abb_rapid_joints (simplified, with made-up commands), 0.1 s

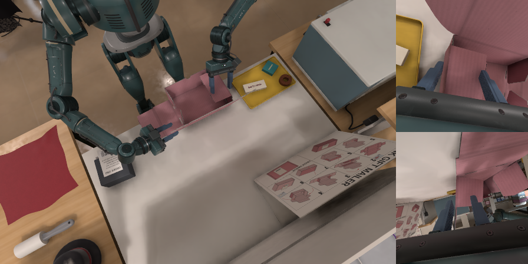R joints 55 34 -63 69 128 -69 97, 513 -67 929, -14 90 -41, -99 -13 5, 33. L joints 74 64 -86 126 56 -60 67, 461 194 956, 50 -24 -83, -9 -97 22, 70. Torso joints 420. Base. Camera 845 -88 1826, -29 11 -95, 48 87 -4
T_ROB_R: MoveAbsJ [55.3,33.6,-63.1,68.6,127.5,-69.2,97.3], v10, fine, tool0;
T_ROB_R: g_MoveTo 33.4;
T_ROB_L: MoveAbsJ [74.0,63.8,-85.9,125.6,55.5,-59.6,67.1], v10, fine, tool0;
T_ROB_L: g_MoveTo 70.4;
Set_torso [420.3];
Set_base [0.0,0.0,0.0];

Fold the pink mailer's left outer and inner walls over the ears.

T_ROB_R: MoveAbsJ [53.3,37.9,-61.2,74.3,129.0,-68.0,98.0], v300, fine, tool0;
T_ROB_R: g_MoveTo 61.4;
T_ROB_L: MoveAbsJ [73.9,63.5,-86.3,125.3,55.1,-60.2,67.2], v30, fine, tool0;
T_ROB_L: g_MoveTo 70.0;
Set_base [0.0,0.1,0.0];
